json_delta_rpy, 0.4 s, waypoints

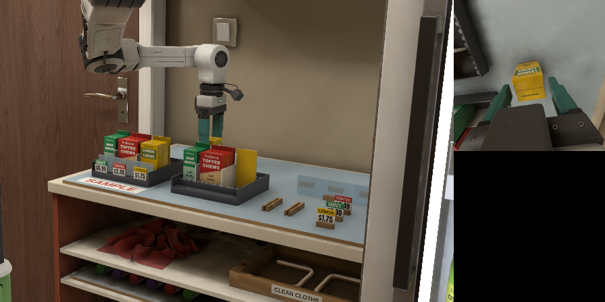R 867 104 95, 0 0 -100, 100 6 0, 70. Base. Camera -579 -747 436, 85 47 -22, 49 -87 4

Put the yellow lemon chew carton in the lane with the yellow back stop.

{"arm": {"position": {"x": 0.3, "y": -0.6, "z": 0.7}, "rotation": {"roll": 0.0, "pitch": -0.1, "yaw": 0.0}, "grip": 0.53}, "base": {"forward": 0.1, "left": -0.2, "turn_left": 0.0}}
